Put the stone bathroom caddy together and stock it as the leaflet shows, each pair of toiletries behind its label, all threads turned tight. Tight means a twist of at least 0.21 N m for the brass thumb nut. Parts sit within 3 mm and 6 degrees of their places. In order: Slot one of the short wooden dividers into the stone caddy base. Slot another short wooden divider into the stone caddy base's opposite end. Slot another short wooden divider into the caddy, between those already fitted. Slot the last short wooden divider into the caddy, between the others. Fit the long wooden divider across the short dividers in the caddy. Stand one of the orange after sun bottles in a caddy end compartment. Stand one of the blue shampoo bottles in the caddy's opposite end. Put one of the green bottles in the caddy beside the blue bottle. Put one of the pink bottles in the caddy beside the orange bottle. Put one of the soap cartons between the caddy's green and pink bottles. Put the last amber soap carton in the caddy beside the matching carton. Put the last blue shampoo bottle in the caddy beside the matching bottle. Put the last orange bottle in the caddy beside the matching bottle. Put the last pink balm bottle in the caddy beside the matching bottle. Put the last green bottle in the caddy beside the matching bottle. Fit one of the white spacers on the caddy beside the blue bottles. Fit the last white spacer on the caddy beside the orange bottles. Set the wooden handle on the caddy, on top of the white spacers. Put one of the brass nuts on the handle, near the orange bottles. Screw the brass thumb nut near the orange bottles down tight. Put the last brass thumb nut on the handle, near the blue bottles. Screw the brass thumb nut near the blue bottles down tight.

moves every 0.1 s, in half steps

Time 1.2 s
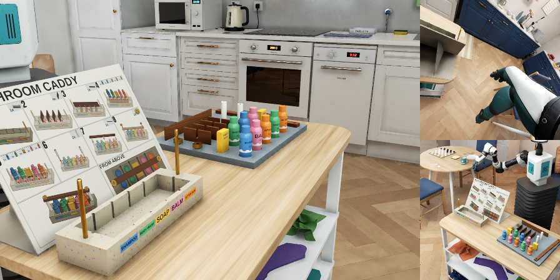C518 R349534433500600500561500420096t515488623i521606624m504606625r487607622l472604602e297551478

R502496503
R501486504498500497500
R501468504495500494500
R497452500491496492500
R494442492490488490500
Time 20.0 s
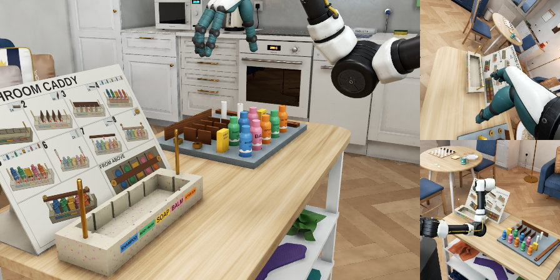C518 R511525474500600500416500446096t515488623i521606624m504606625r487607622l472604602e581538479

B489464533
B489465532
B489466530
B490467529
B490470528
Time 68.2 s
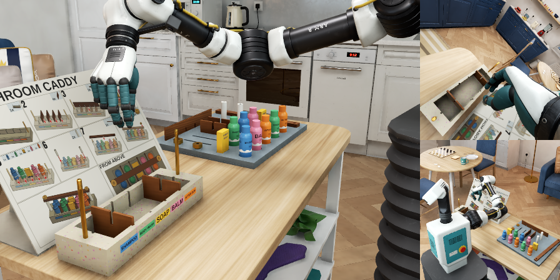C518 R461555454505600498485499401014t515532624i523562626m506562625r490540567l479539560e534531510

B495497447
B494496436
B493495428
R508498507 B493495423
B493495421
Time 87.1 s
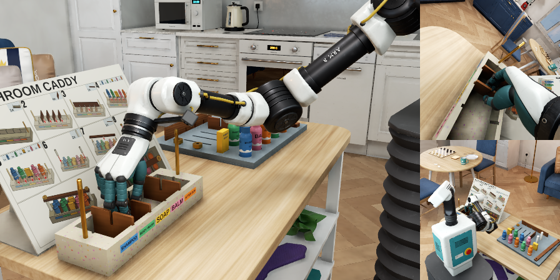C518 R463594432499600499454498411014t515532624i524561626m507562625r490541565l479539559e545559493

R504478502
R505458506500498500500r500500501
R507440515500496500500
R508424529500488500500
R508412547501478502500
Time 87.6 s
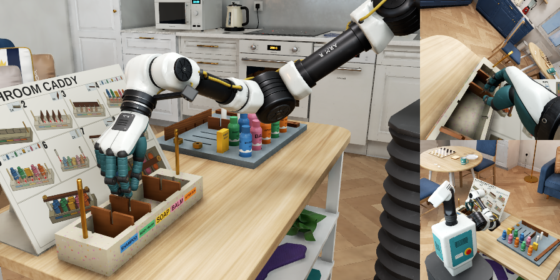C518 R463581435499600499460499409014t515532624i524561626m507562625r490540566l478539560e542555497

R509408554500474500500
R510412555500474500500
R510424548500478500500
R508440539500484500500
R506460528500492500500
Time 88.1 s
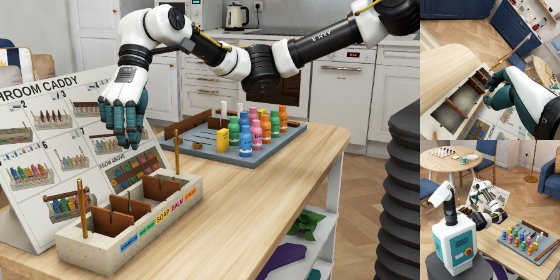C518 R465563446500600499478499402014t515532624i524561626m507562625r490540566l478539560e537540509

hold
hold
hold
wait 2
B499499493
B497498481
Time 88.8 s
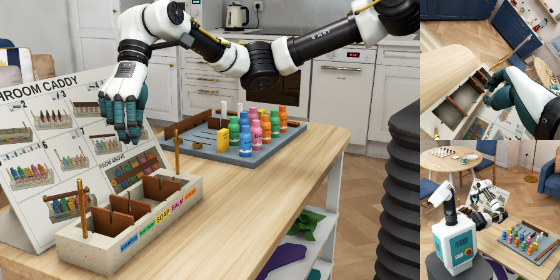C518 R464562448500600499478499402014t515532624i524561626m507562625r490540566l478539560e536539511

B494497467
B491497454
B489496442
B487495434
R505496506 B486494426
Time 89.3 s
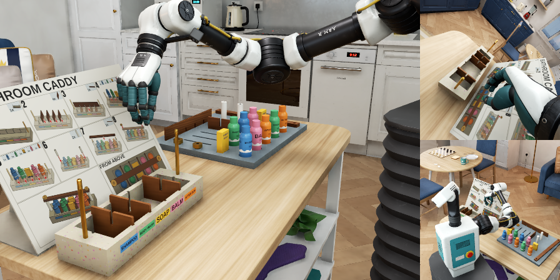C518 R467562483500600499462499407014t515532624i524561626m507562625r490540566l478539560e549538534

B485494421
B486494421
B486494423
B486495427
R506498501 B487495432
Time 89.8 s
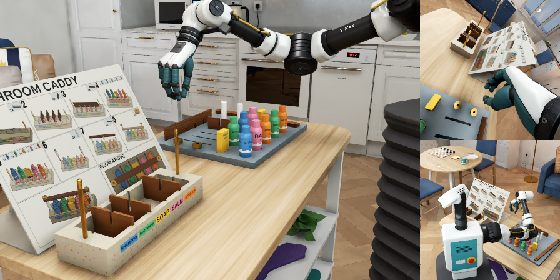C518 R481562534499600499440499420014t515532624i524561626m507562625r490540566l478539560e576538565

B489496441
B492496453
B494497466
B496498480
hold
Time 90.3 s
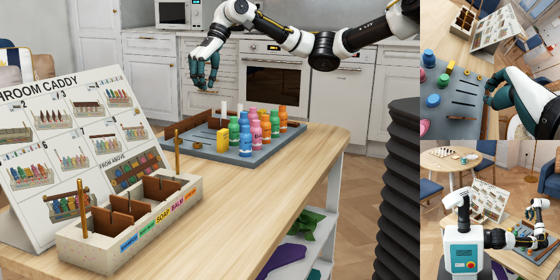C518 R499562568499600499427499432014t515532624i524561626m507562625r490540566l478539560e594539578

R507496499
hold
hold
hold
R515506509501498502500
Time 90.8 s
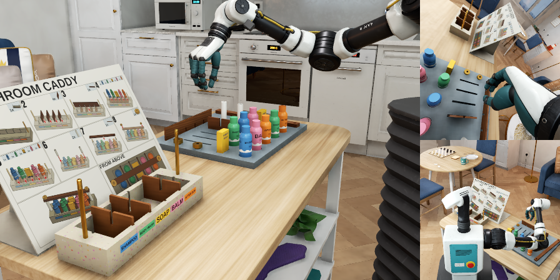C518 R499562567499600499427499432014t515532624i524561626m507562625r490540566l478539560e595538579

R518518514501496502500
R524534522501490502500
R529542528501484502500
R536554533501478502500
R538558536501476502500t500499500i500501500m500501500
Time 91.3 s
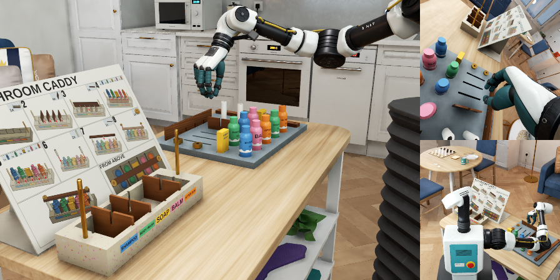C518 R504571572499600500436499424014t515532624i524561626m507562625r490540566l478539560e599537582

R539556533501478502500
R535548529503482500500
R526536520503490500500
R520528512501496502500
R513518507
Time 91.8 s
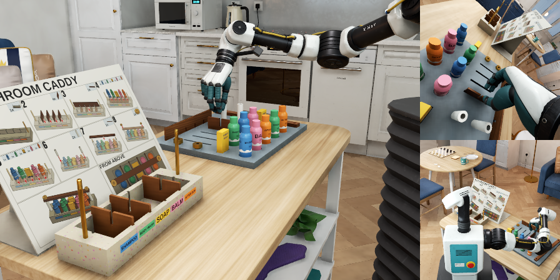C518 R509583578500600500447500415016t515531624i524562626m507563625r490540566l478539560e602538583

R509508505
R508502504
hold
hold
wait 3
R511494507
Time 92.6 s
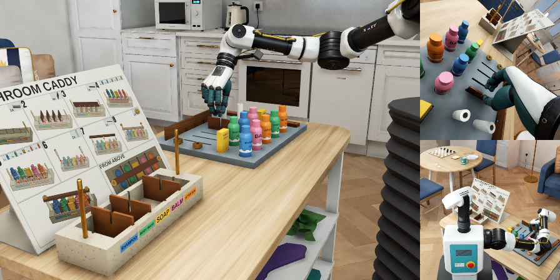C518 R509585578500600500447500415016t515531624i524562626m507563625r490540566l478539560e602539583

hold
hold
hold
R511508504
R512520506
R511534504
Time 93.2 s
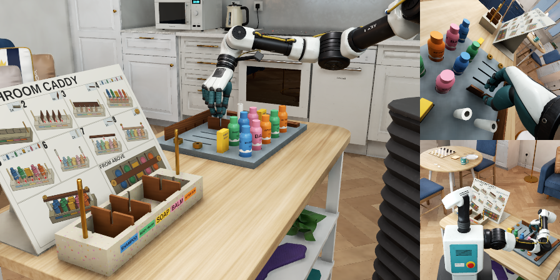C518 R510586579500600500447500415016t515531624i524562626m507563625r490540566l478539560e602539582

R508538504
R508536501
R507526499502500503500
R508514501
R508506501
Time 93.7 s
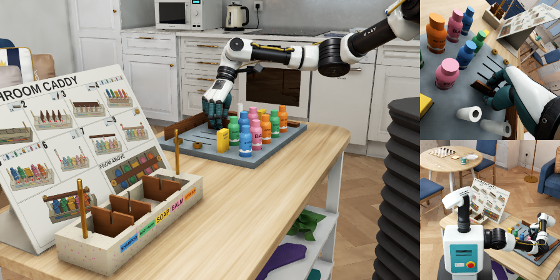C518 R510596579500600499448499415016t515531624i524562626m507563625r490540566l478539560e601544579

R508498501
hold
hold
Rt500505500i500494500m500495500
hold
Rt500505500i500493500m500495500
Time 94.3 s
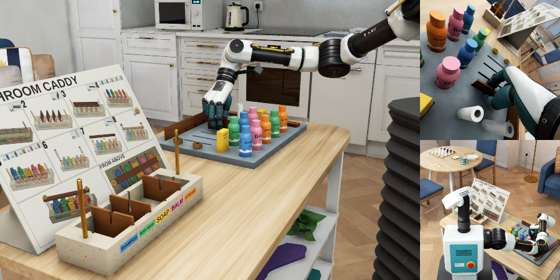C518 R510597579500600500448500415009t515535624i524558626m507559625r490540566l478539560e601544579

Rt500505500i500493500m500495500
Rt500504500i500494499m500495500
Rt500505500i500498499m500495500
Rt500504498i499494498m499498499
Rt501513495i498490497m499495497r500500498l501500498
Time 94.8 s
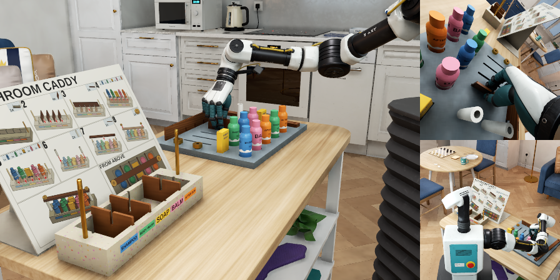C518 R510597579500600500448500415002t515538625i525555626m507555626r490540566l478539560e601544579

Rt502520492i496487496m499491495r500500497
Rt502522491i496486495m499490495l501500497
Ri496486494r500500497l501500497
Rm499491495r500500497
Rr500500497l500500498
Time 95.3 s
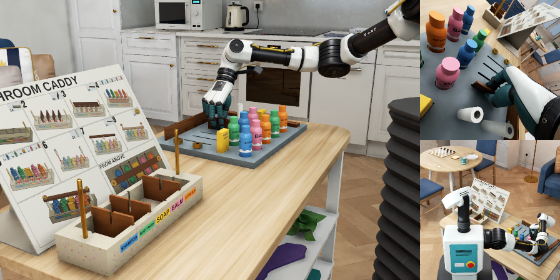C518 R510597578500600499448499415000t515539624i525554626m506554625r490540562l479539556e601544579

Rr500500497l500500498
hold
Rr500501497l500501498
R508488504
R508476504
R508460504r499501498l500501498
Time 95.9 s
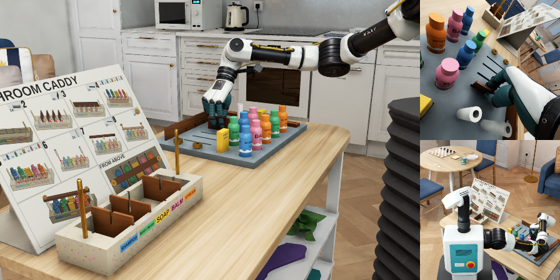C518 R510595579500600499448499415000t515539624i525554626m506554625r490541558l479540553e601544580

R508444501501502502500
R499432493501508502500
R487420480502514503500r500502499l500501499
R474414470501522504500
R469410466500528503500
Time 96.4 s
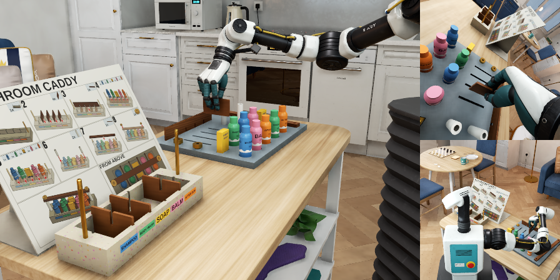C518 R505578574499600499439499421000t514539624i525553626m506555625r490543556l478542551e600539582

R469410463498530504500
R470412465498530504500
R471416467498528504500
R475426468500524503500t504520492
R481440472500518503500
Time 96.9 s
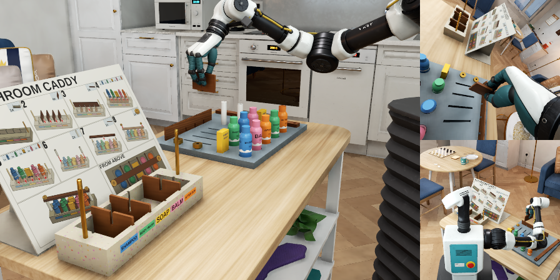C518 R496557565497600498423497436000t514539624i525553626m506555625r490543556l478542550e592539576

R486452478498512501500
R495468486498508501500
R501484494
R506496501501502502500
hold
hold
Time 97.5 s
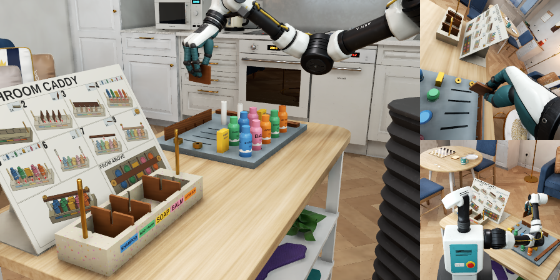C518 R494552563497600498420496440000t514539624i525553626m506555625r490543556l478542550e587540572

R507498499
hold
B500500503
B500500512
B500500525
Rt505521491i495486494 B500500540
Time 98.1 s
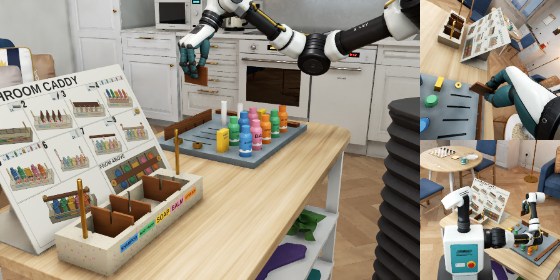C518 R491552558497600498422496437000t514539624i525553626m506555625r490543556l478542550e584540570

B500500552
B500500562
B500500571
B500500577
B500500579
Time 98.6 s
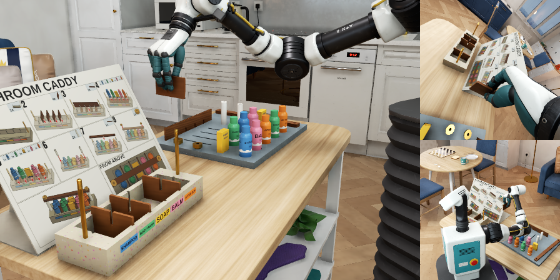C518 R475552513498600497441496420000t515540624i523553626m506555625r490543556l478542550e564540551

B500500579
B500500577
B500500571
B500500563
B500500554
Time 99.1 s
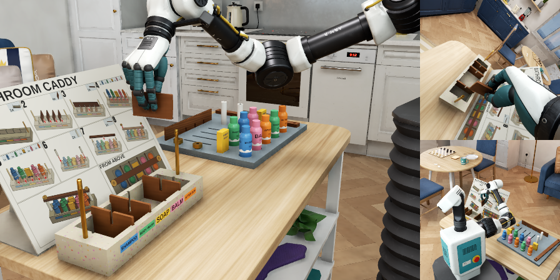C518 R471552466499600497463496407000t515540624i523553626m506555625r490543556l478542550e547540525

B500500541
B500500528
B500500513
hold
hold
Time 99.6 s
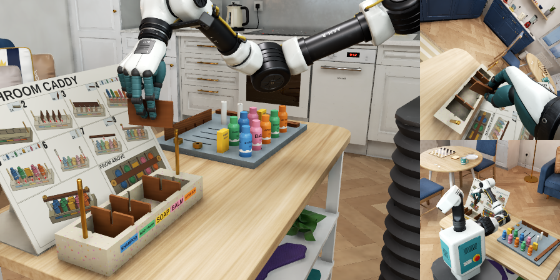C518 R472552454499600497469496405000t515540624i523553626m506555625r490543556l478542550e543540515

B500500500
hold
hold
hold
Rt504520492i497486495m499490495
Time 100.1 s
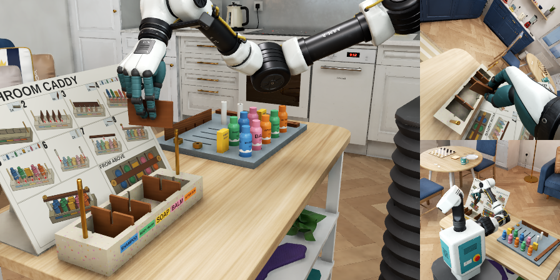C518 R472552454499600496469496405000t515540624i523553626m506555625r490543556l478542550e543540515

hold
R504508502
R503520498500504500500
R501538489500510500500
R499552483500514500500
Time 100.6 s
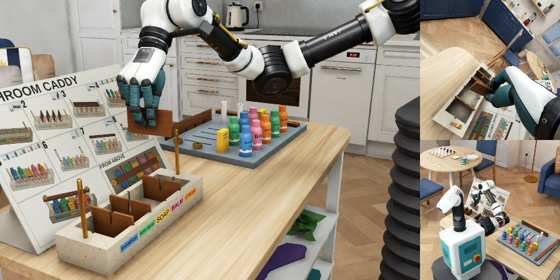C518 R472557452499600497466496406000t514539624i524553626m505555625r490543556l478542550e544542514

R497570477500518500500
R495582474498522501500
R498584474498522501500
R499574476500520500500
R499558483500514500500
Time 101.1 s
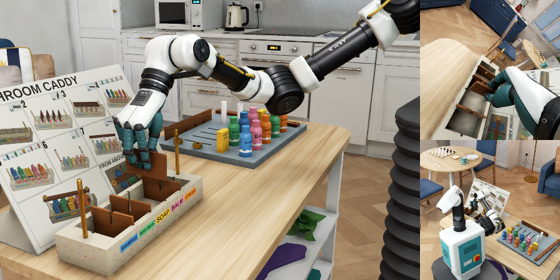C518 R470577445499600496450496413000t514539624i524553626m505555625r490543556l478542550e549553508

R502544486501508502500
R504530495501504502500
R503516498
R502508503
hold
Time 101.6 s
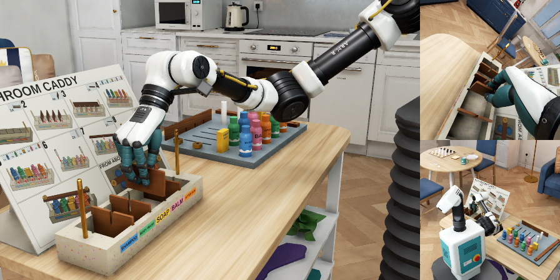C518 R469583444499600496448496414000t514539624i524553626m505555625r490543556l478542550e551556504

Ri497486494m500489494
hold
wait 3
R506500501
hold
hold
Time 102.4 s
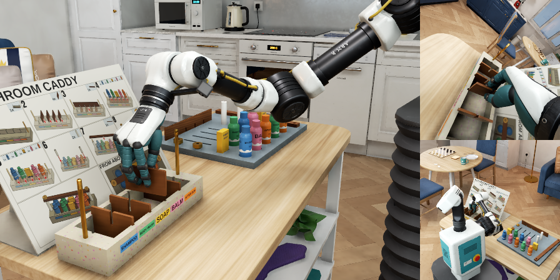C518 R469583443499600496448496414000t514539624i526552626m505555625r490543556l478542550e552556504

hold
hold
R504498502i494487494
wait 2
Ri498487494
R504498502500502500500
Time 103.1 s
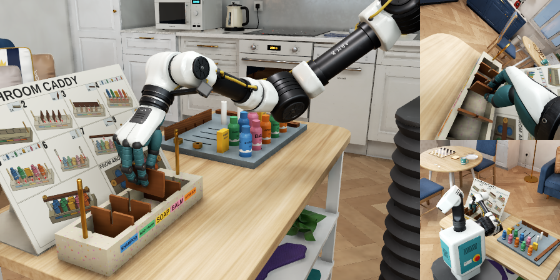C518 R469583443499600496448496414000t514539624i521553626m505554625r490543556l478542550e552556504

R504500502498506501500
R505504504498508501500
R505506504498510501500
R505504504498508501500
R505504504498506501500
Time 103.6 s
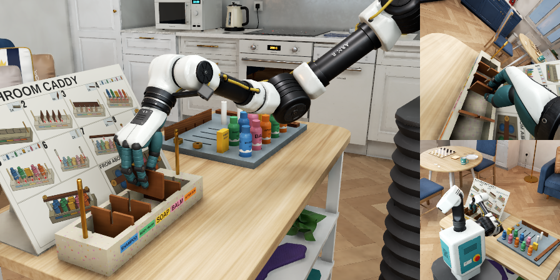C518 R469584443498600495443495418000t514539624i522553626m505554625r490543556l478542550e553557505

hold
R503500500
R503500498
R506502501
R506502505
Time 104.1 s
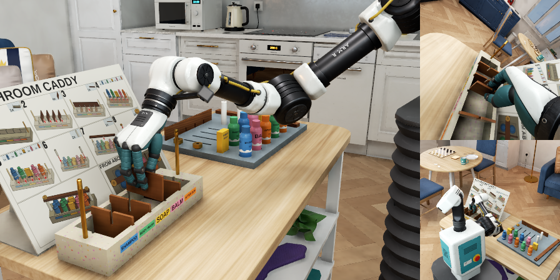C518 R469585443498600495442494418000t514539624i522553626m505554625r490543556l478542550e553558505

R505500504
R503500498
R506500501
R506500505t503520492i498487495
R505500504
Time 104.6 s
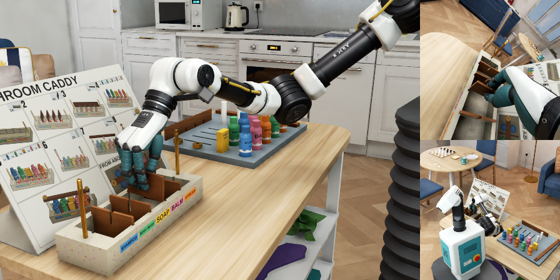C518 R469585443498600495442494418000t514539624i523553626m505554625r490543556l478542550e553558506

R502500499
R500500503
R501500507
R508500504
R515500496
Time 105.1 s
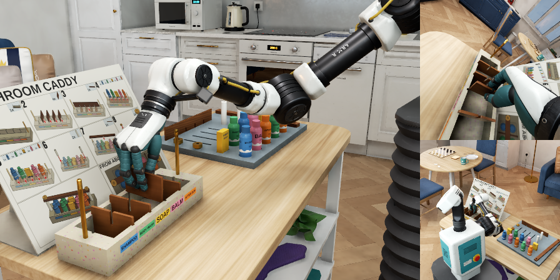C518 R468585444498600495442494418000t514539624i523553626m505554625r490543556l478542550e553558506

R509500498
R502504503
R502506503
R506506501
hold
